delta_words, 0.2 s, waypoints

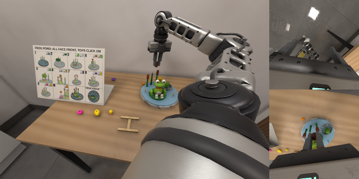R 129 237 528, 1 100 0, 98 -1 17, 14. L -458 277 -129, 0 100 0, -13 0 99, 110. Base. Head -53 39. Camera 410, 0 63 77, 100 0 0

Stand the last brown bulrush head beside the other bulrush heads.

R left 18 down 9 near 9 ccw 4 close 7 L right 0 B500500500 E501500
